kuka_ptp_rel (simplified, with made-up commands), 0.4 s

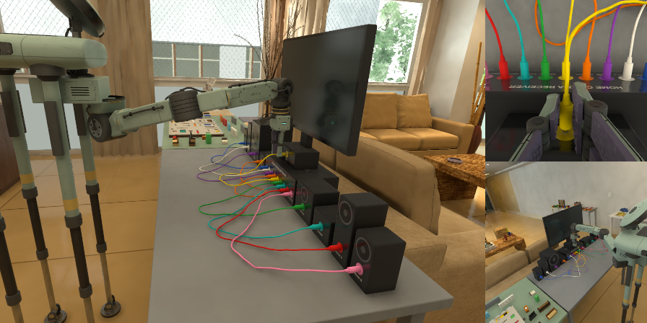R joints 43 107 -90 61 104 -96 18, 859 -129 162, 4 0 -100, -1 100 0, 12. Torso joints 587. Base. Camera 455 -1181 487, 23 92 -32, 97 -23 4

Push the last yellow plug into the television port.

PTP_REL {A1 -2.67, A2 -0.67, A3 -0.36, A4 -4.58, A5 -1.00, A6 -0.09, A7 -1.98}
GRIP(0.0)
SET_base({forward -0.4, left 0.0, turn_left -0.02})
